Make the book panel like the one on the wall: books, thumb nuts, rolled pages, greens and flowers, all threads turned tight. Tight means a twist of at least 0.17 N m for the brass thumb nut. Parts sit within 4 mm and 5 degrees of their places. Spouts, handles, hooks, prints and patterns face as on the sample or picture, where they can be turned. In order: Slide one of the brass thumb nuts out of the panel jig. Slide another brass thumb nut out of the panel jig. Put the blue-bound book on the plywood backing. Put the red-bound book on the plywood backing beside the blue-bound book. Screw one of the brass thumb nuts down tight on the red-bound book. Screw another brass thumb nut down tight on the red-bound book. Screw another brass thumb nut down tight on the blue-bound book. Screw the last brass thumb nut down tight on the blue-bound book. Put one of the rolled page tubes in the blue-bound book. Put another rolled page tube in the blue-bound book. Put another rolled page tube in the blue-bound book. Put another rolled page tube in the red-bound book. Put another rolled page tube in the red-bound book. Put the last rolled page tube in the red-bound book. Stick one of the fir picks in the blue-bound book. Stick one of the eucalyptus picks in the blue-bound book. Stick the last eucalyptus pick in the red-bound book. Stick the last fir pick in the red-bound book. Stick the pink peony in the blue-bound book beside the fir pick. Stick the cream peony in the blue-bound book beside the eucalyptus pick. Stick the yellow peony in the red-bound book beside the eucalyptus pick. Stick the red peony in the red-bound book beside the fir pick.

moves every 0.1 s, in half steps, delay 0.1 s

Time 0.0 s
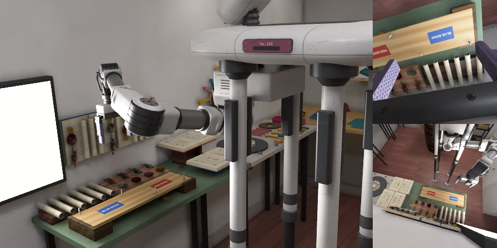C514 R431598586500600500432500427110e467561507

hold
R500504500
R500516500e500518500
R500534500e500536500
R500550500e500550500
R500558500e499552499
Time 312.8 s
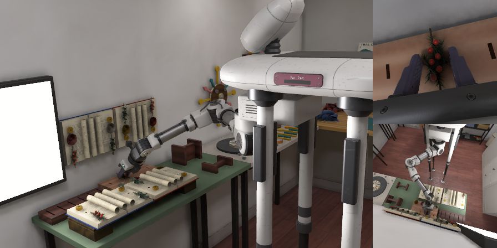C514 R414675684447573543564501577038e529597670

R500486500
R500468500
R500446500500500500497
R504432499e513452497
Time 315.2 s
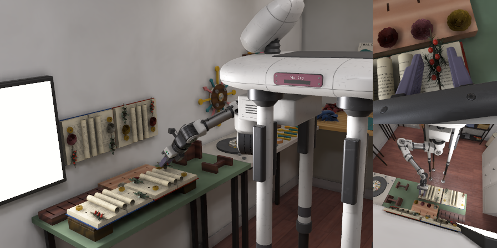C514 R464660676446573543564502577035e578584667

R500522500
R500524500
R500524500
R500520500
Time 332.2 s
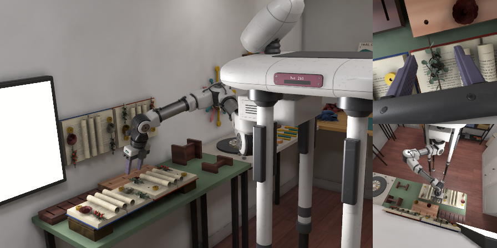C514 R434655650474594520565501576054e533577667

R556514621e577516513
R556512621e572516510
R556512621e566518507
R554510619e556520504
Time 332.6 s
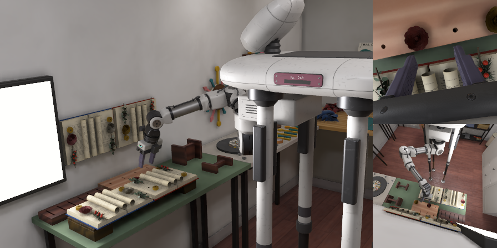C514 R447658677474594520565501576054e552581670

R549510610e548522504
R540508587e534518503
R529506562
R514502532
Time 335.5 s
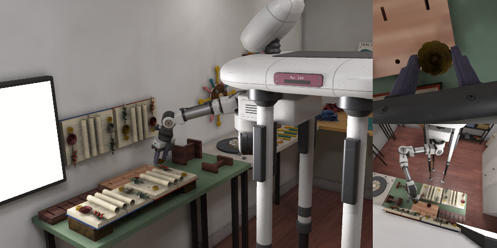C514 R457662700473594521564501577046e560587671

R491460403e497460490
R489486376e489466491
R488496371
R486500370e476502502
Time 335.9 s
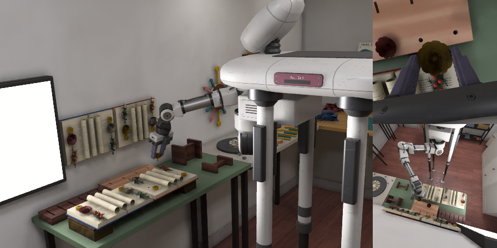C514 R455652680473594521564501577046e559577669

R486502370e468514506
R485502368
R486502370
R487506374
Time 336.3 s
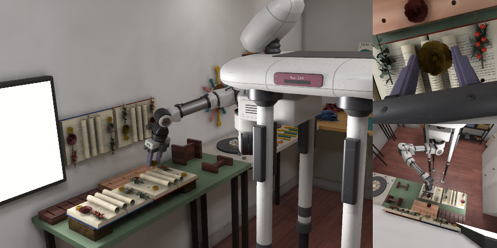C514 R453652657473594521564501576046e554578670

R489514383
R490516406e434496490
R493514433
R497508466
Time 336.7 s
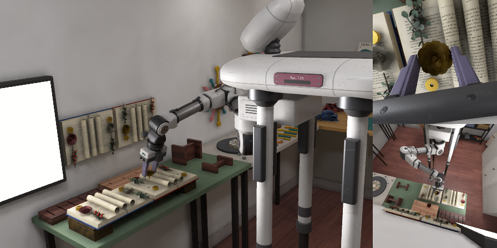C514 R451654634474594521564501577046e541577669

hold
hold
hold
hold
R498516501500502500500
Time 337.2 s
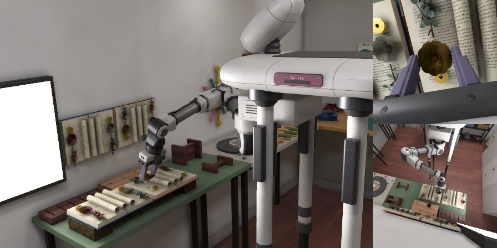C514 R450655629474594520564501577046e538577668

R498530501
R500534500
R500528500
R502524499
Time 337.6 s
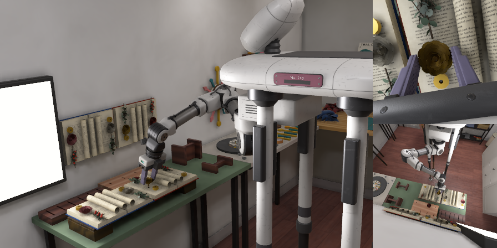C514 R450661629474594521565501576046e536580669

R500522500
R500520500
R500522500
hold
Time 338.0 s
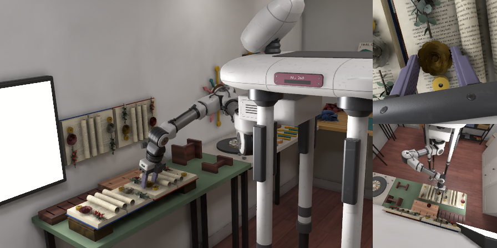C514 R450664629474594521565501576046e536582669

hold
R500510500
R500512500
R500514500
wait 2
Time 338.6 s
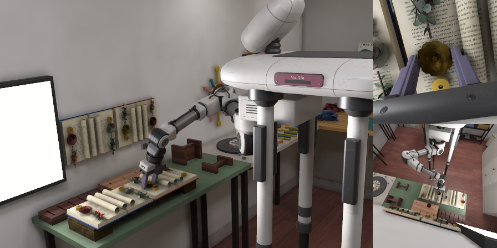C514 R450665629474594521565501576046e535583669

R500510500
hold
R500510500499500498504
hold
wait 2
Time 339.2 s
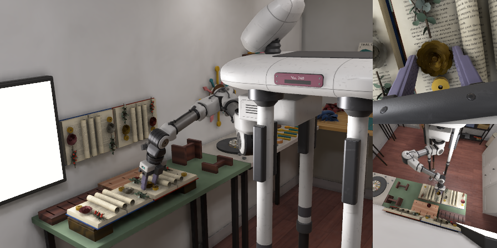C514 R451665629474594521565501576049e535583669

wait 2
R498496501e502490499
R498476501e503478495
R489452509
R474438522
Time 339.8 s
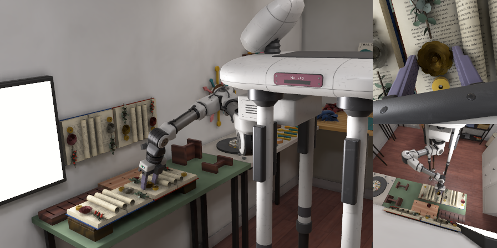C514 R450664629474594520565501576050e535581669

R458450546500500500504
R447472574
R448496597e500510503
R456512609
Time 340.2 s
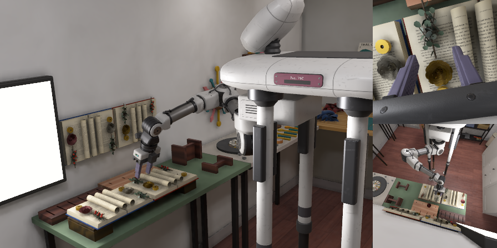C514 R443655638474594521565501576050e536579668

R463520613
R466522611
R471520596e493522504
R477514569e491516502
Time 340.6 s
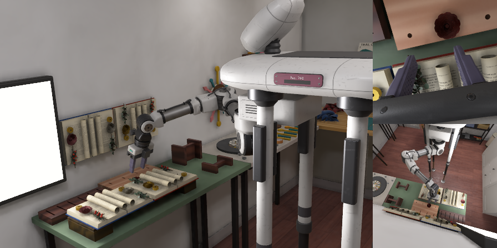C514 R435658660474594521565501576054e536584670

R487508540e496510501
R496504520
R500502506
hold
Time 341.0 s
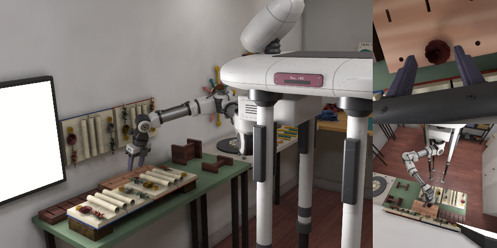C514 R431660670474594521565501576054e535587670

hold
R500522500500498500500
R500544500
R499558498
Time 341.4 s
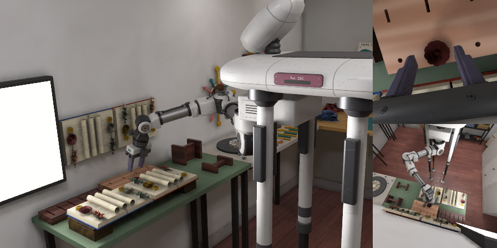C514 R432663670474594521564501577054e535587670

R499554498
R500548500e493518501
R500540500500500500497
R500524500
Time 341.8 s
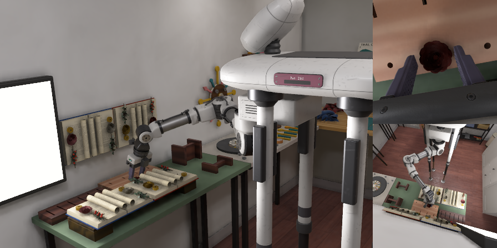C514 R431673670474594521564501577054e534593671

hold
hold
hold
R500500500500500500497
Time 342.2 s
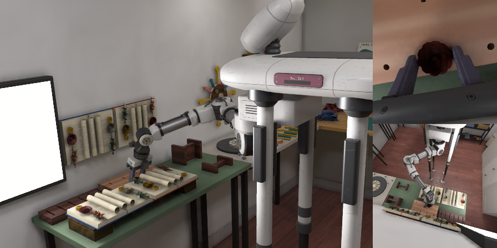C514 R431675670474594521564501577051e533594671

hold
R500500500500500500497
hold
R500500500500500500497
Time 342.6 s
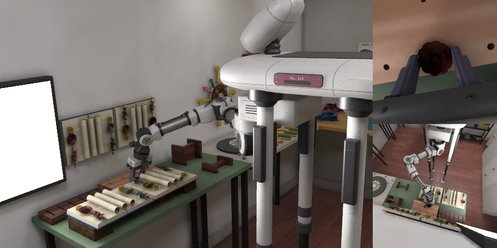C514 R431675670474594521564501577046e533594671

R500498500
R500486500
R500470500
R500450500
R502434499
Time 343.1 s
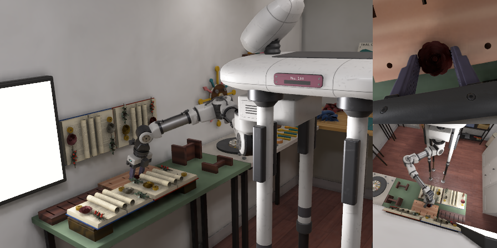C514 R431670670474594521564501577046e534592671

R509418498e517454496
R526412496e530446495
R566432491e568452500
R606464486e603466501
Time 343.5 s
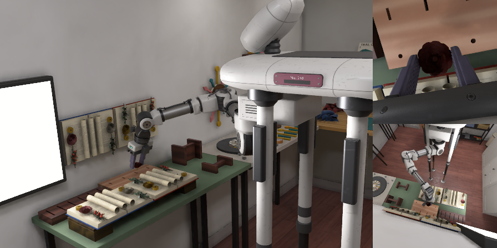C514 R435655669473594521564501577046e537584670

R630490483e624474497
R635498482e627478489
R633508481e626484482
R626514482
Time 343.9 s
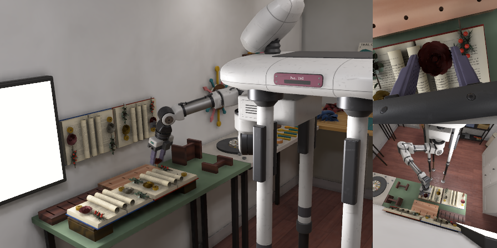C514 R460652666473594521564501577046e560578669

R600516485
R570516490
R536510496
R514506498
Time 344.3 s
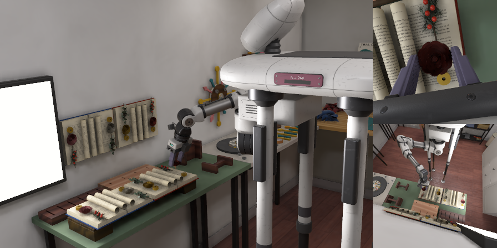C514 R478655663473594521564502577046e580578665

hold
hold
hold
R498516501
R498530501499502498500
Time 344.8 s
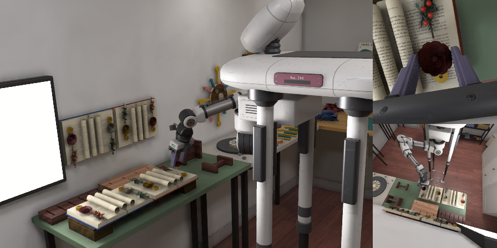C514 R479655663473594520564502577046e582578664

R500536500
R500528500
R500524500e495506504
R500520500
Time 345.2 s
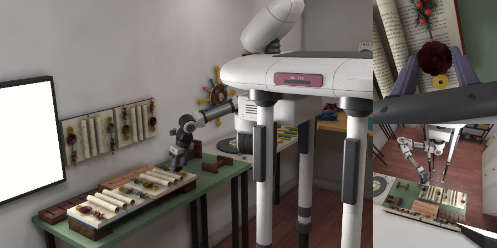C514 R479661663474594520565502576046e581582666

R500522500
R500520500
R500516500
hold
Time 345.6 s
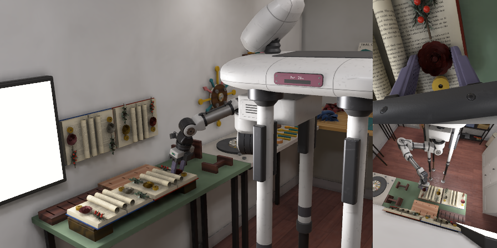C514 R479664663474594520565502576046e580583666

R500508500500500500500
hold
hold
R500508500499500498504
hold
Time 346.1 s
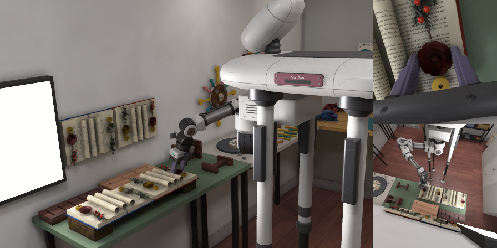C514 R479664663473594521565502576046e580583666

hold
hold
hold
hold
R500490500
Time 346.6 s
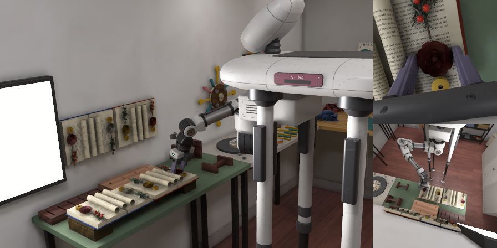C514 R479665663474594520565502576049e580583667

R500468500
R497438497501500502540
R494416490503498503540
R484406472504496505540e503478492
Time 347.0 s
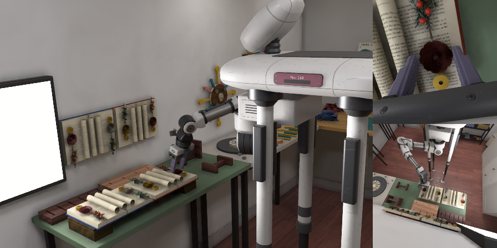C514 R478659663474594520565502576050e581580665

R470404447505492509540e493488498
R459404430508490512540
R455402423509488513540e467480504
R455402423509488513529e458490509
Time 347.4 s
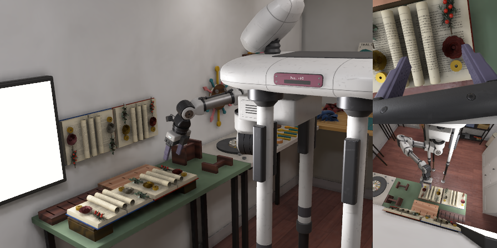C514 R473640654467592522561503579081e580576664

R455402423509488513500e451484507
R456404424509490513500e441484508
R456406424509490513500e433486507
R463420435508490512500e436492508
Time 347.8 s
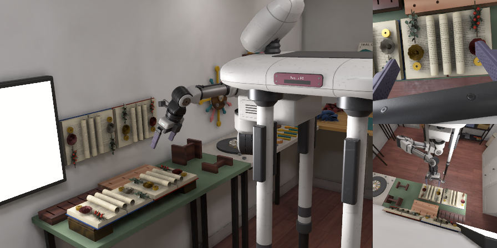C514 R464618637456586526554502584110e567572666

R473438452506492508500e443500507
R484462472504496505500e460508508
R492484488e478510505
hold
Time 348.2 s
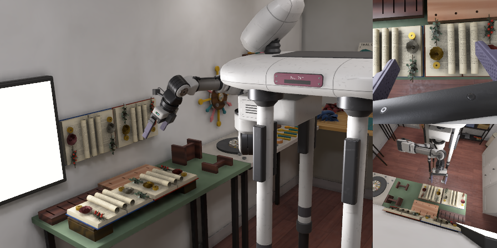C514 R459607629451583527550501586110e559572667

hold
hold
hold
hold
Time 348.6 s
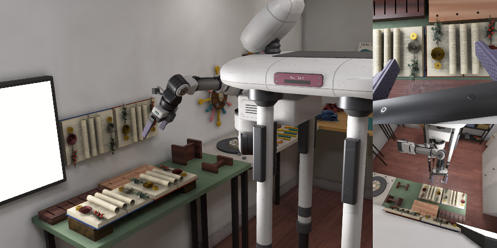C514 R459607628451583527550502586110e558572667

hold
hold
hold
hold
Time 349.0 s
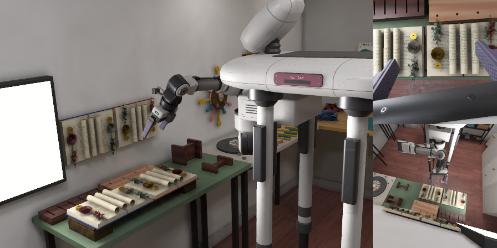C514 R459607628451583527550502586110e558572667

done
